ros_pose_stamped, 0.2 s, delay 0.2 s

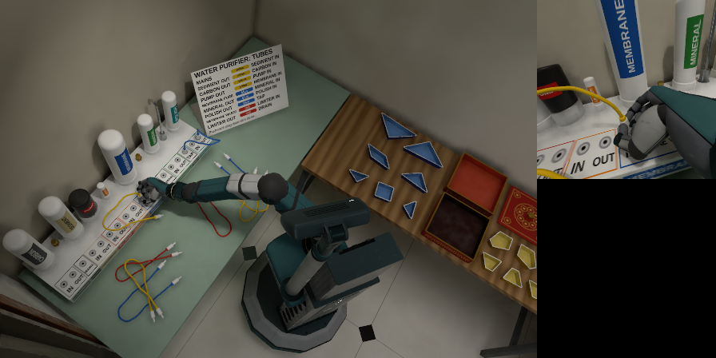R 473 595 77, -7 81 -59, 99 10 3, 0, tips 19 34 106, 18 58 108, 6 33 91. Base. Camera -260 534 1580, 38 -26 -89, -37 -92 11
pose: {position: {x: 0.4726, y: 0.5946, z: 0.0770}, orientation: {x: -0.591, y: -0.667, z: -0.314, w: 0.328}}
gripper: {position: 0.0000}
thumb: {thumb_x: 0.0195, thumb_y: 0.0336, thumb_z: 0.1063}
index: {index_x: 0.0182, index_y: 0.0581, index_z: 0.1084}
middle: {middle_x: 0.0059, middle_y: 0.0331, middle_z: 0.0910}
base: {forward: 0.0000, left: 0.0000, turn_left: 0.000}

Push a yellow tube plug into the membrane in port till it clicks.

pose: {position: {x: 0.4728, y: 0.5988, z: 0.0751}, orientation: {x: -0.591, y: -0.667, z: -0.314, w: 0.328}}
thumb: {thumb_x: 0.0192, thumb_y: 0.0485, thumb_z: 0.0981}
index: {index_x: 0.0221, index_y: 0.0421, index_z: 0.0980}
middle: {middle_x: 0.0058, middle_y: 0.0331, middle_z: 0.0912}
